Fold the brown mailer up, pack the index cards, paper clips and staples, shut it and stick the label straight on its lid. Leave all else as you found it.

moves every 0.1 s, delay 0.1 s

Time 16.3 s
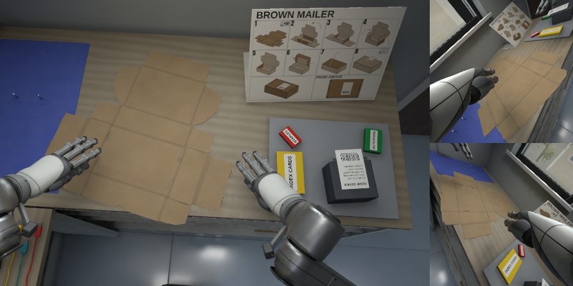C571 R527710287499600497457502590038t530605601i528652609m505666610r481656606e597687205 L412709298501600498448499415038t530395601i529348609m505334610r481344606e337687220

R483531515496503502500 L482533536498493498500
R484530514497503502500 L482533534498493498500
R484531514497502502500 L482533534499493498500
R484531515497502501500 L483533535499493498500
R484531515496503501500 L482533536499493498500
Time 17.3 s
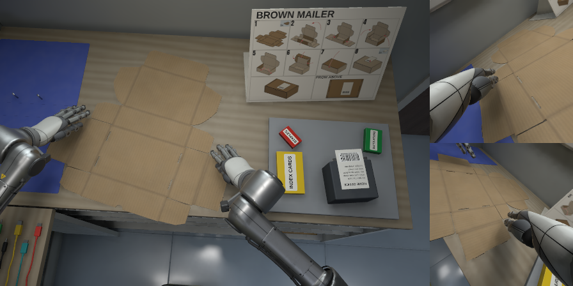C571 R510742303493598482466515593038t530605601i528652609m505665610r481656606e573702219 L394745335511599488470492405038t530395601i529348609m505334610r481344606e353693234

hold
L501498497501500501500
R500499499 L500499499
R500500500
R500505500 L501505499
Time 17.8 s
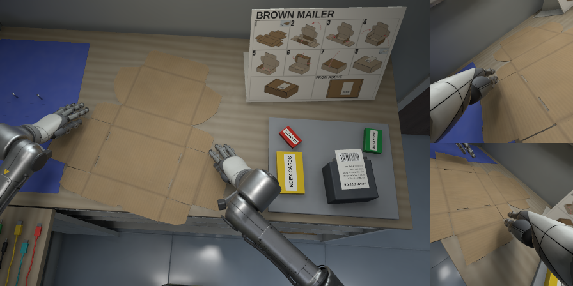C571 R508746305492598482467515593038t530605601i528652609m505665610r481656606e572703219 L392748339511599489473493404038t530395601i529348609m505334610r481344606e355693235

R500516498 L502515497
R499522496 L502521495
R498519496 L502519494
R497513496500500500500 L502513494
R495509495 L503508493
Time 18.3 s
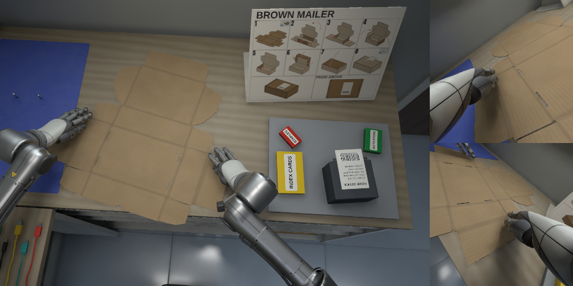C571 R508753304492598481467515593038t530605601i528652609m505665610r481656606e570705217 L393755338512599489473492404038t530395601i529348609m505334610r481344606e357696234

R492505494 L504505490
R490502492m500501500 L505502487m500499499
R495500491m500501500 L506500483499501500500m500500499r500500499
R507499490499499500500m501499502 L506498476498504501500m500500499r500501500
R518499489499498500500m501497503 L506497471497506501500r500501500
